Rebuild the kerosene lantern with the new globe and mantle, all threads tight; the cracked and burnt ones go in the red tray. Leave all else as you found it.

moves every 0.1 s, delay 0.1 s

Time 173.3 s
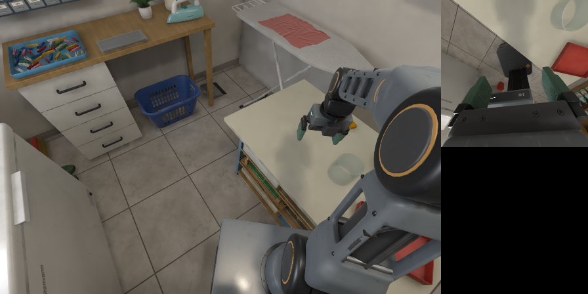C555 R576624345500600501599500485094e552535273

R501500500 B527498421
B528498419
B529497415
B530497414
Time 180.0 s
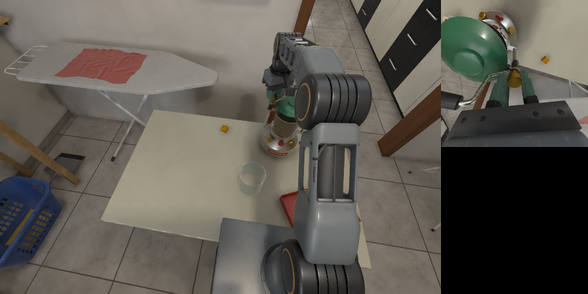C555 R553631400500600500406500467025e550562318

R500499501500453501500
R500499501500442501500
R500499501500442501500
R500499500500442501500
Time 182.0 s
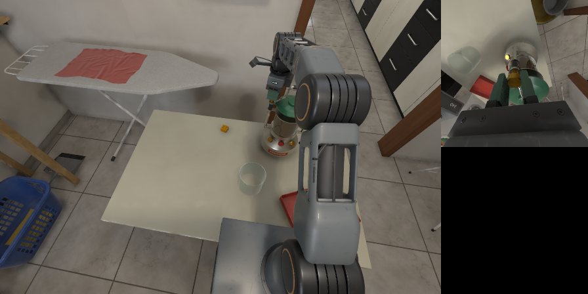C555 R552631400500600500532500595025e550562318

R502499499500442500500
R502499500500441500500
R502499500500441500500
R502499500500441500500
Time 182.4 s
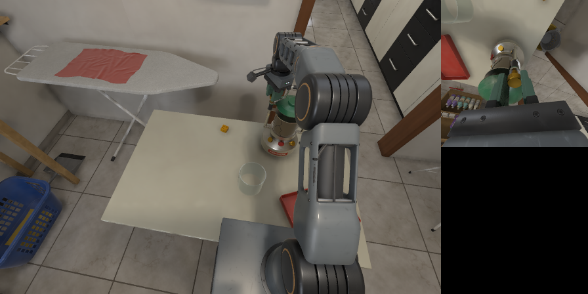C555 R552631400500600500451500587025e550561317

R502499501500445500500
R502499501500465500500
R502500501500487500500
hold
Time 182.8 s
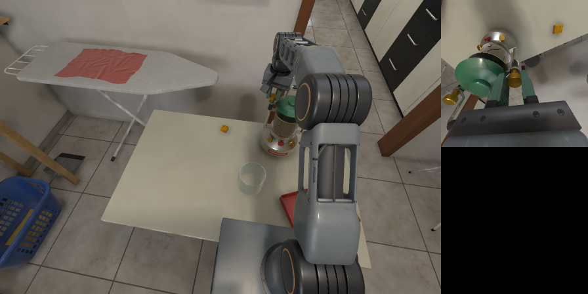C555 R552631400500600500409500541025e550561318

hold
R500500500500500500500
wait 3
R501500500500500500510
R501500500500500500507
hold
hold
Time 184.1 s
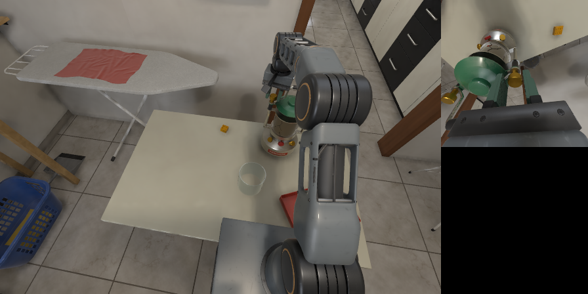C555 R553631400500600500409500541032e550561317

R501498501500542499500
R501498501500555499500
R500498500500558499500
R500499500500559500500
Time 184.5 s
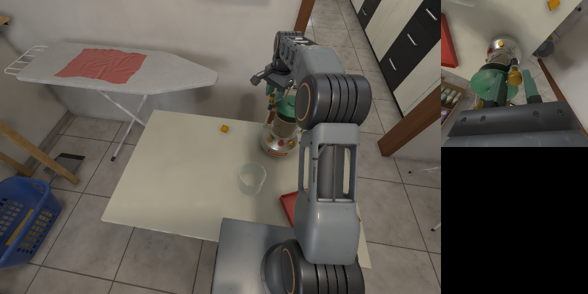C555 R553630400500600500448500585032e550562318

R500499500500559500500
R500500500500559499500
R500500500500558499500
R500500500500558499500
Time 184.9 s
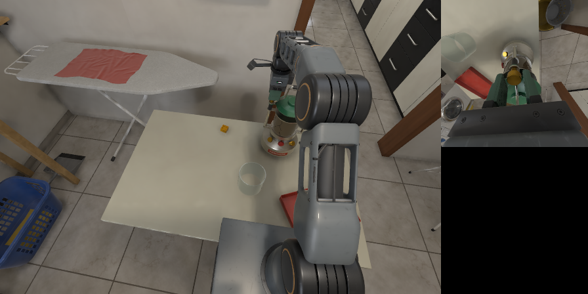C555 R553630400500600500530500595032e550562318

R500500500500559500500
R500500500500559500500
R500500500500559499500
R500500500500558499500
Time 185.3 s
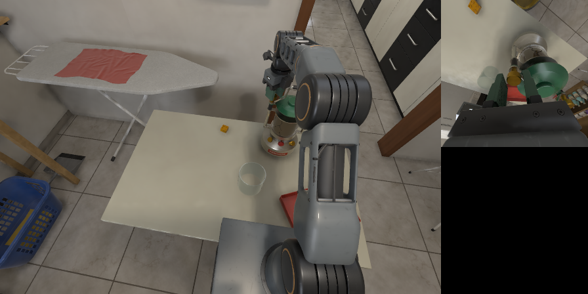C555 R553630400500600500592500540032e550562318

R500500500500558500500
R500500500500558500500
R500500500500558500500
R500500500500559499500
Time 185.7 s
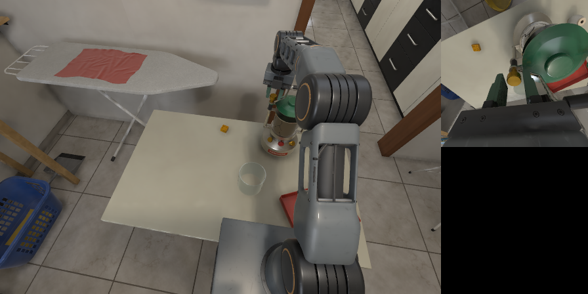C555 R553630400500600500591500458032e550562318

R500500500500559499500
R500501500500558499500
R500502500500559500500
R500502500500558500500
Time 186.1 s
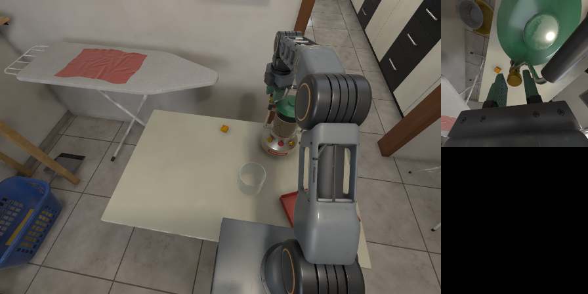C555 R553630400500600500528500404032e550562318

R500501500500557500468
R500501499500540499500
R500501500500517499500
R500500500
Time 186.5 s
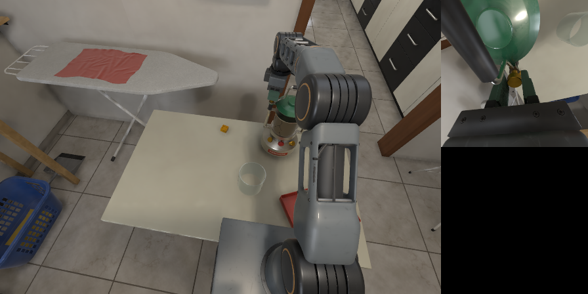C555 R553631400500600500463500407025e550562318

R500500500501498500500
R500500500500481501500
R500500500500458501500
R500500500500445500500
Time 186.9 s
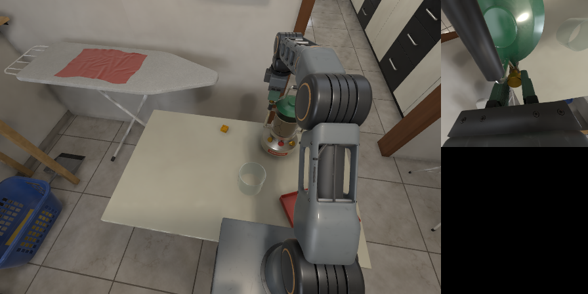C555 R553631400500600500480500402025e550562318

R500500500500442500500
R500500500500441501500
R500500500500442501500
R500500499500442501500
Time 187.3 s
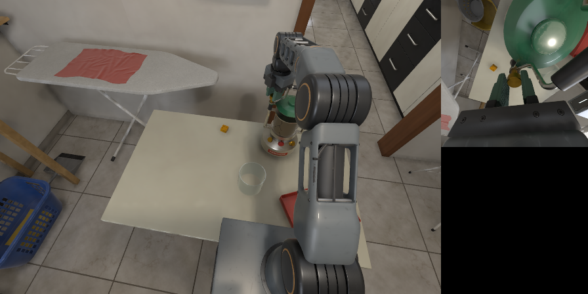C555 R553631400500600500560500420025e550562318

R500500499500441500500
R500500499500441501500
R501500499500442501500
R501500499500441501500
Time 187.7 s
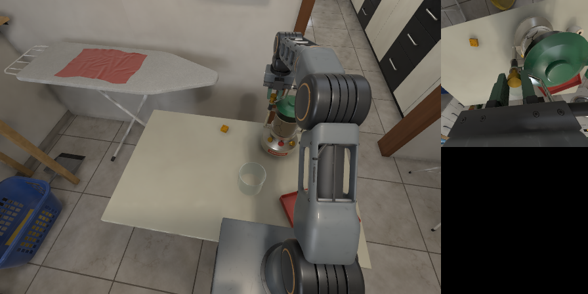C555 R553631400500600500600500492025e550562318

R501500499500441500500
R501500499500442500500
R501500499499441501500
R501500499499442501500
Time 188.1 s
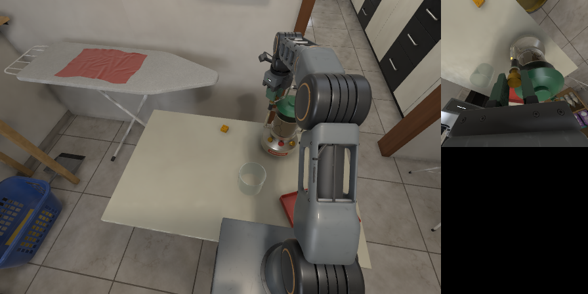C555 R553631400500600500572500570025e550562318

R501500499499442501500
R502500500500442500500
R502500500500442500500
R502500500500441500500
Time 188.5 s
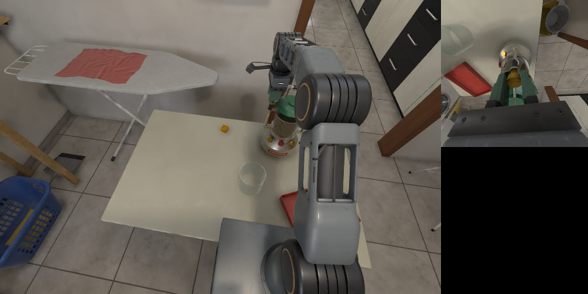C555 R553631400500600500495500600025e550562318

R502500500500442500500
R502500500500442500500
R502500500500443500500
R501500501500460500500
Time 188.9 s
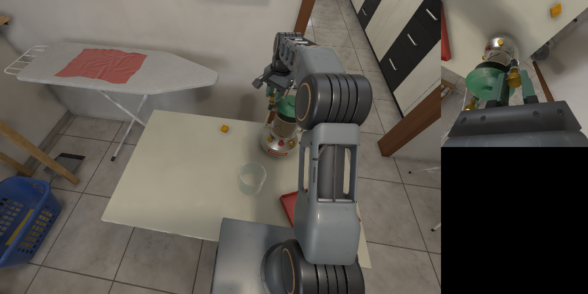C555 R553631400500600500422500563025e550561317

R501500501500483500500
hold
R501500501500500500500
hold
R501500501500500500510
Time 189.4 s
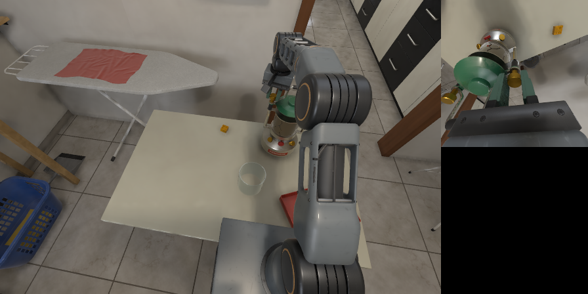C555 R552631400500600500409500540025e550562318

R501500501500501500507
hold
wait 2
R501500500
R500499500500501500500
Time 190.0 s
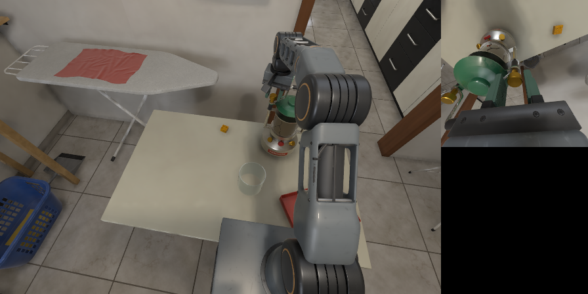C555 R553631400500600500409500541035e550562318

R500499500500519499500
R500499500500542499500
R500498500500555500500
R500498500500558500500
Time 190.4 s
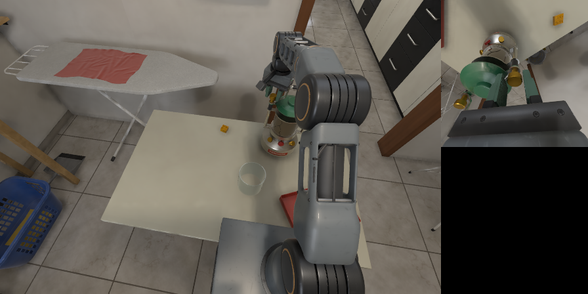C555 R553631400501600500424500565032e550562318

R500499500500559499500
R500500500500559499500
R500500500500558500500
R501500499500559500500
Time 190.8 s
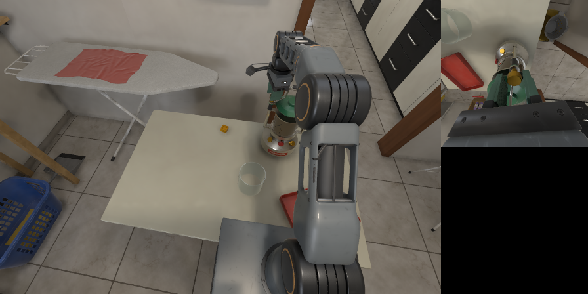C555 R553630400500600500498500600032e550562318

R500500499500559499500
R500500500500558499500
R500500500500558500500
R500500500500558500500
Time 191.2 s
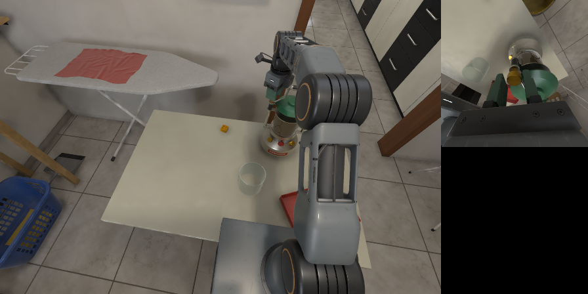C555 R553630400500600500574500567032e550562318

R500500500500558500500
R500500500500558499500
R500500500500559499500
R500500500500558500500
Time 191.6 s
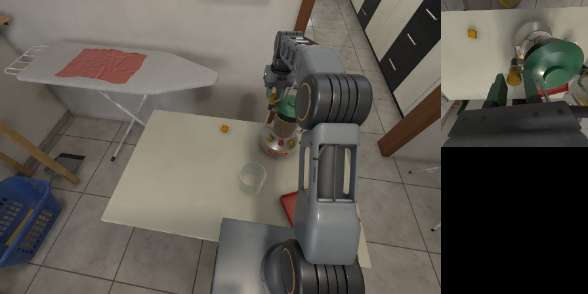C555 R553630400500600500599500488032e550562317

R500500500500559500500
R500500500500559500500
R500500500500559499500
R500501500500558499500
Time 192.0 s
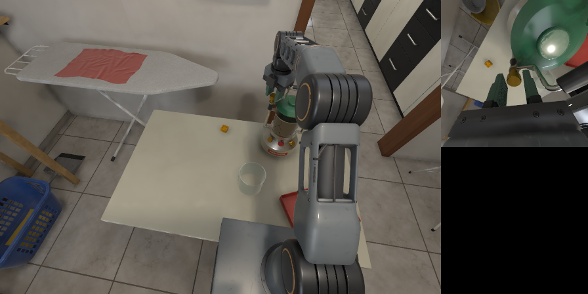C555 R553630400500600500557500418032e550562318

R500502500500558500500
R500502500500557500469
R500501500500539500500
R500500500500516500500
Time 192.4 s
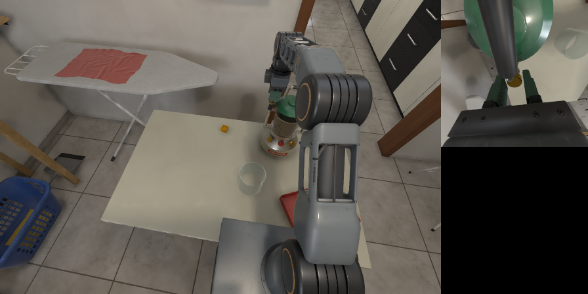C555 R553631400500600500476500403032e550562318

hold
hold
hold
R500500500500499500500
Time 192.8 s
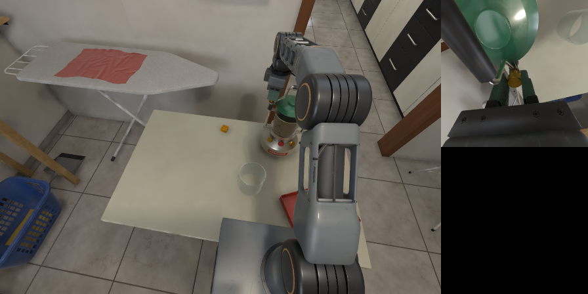C555 R553631400499600500463500407025e550562318

R500500500500481500500
R500500500500459500500
R500500500500445500500
R500500500500442501500
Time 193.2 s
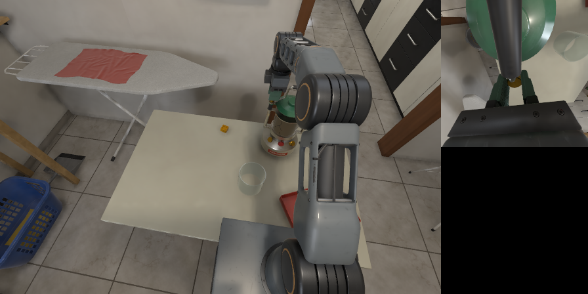C555 R553631400500600500500500400025e550562318

R500500500500441501500
R500500500500442501500
R500500500500442500500
R500500500500441501500
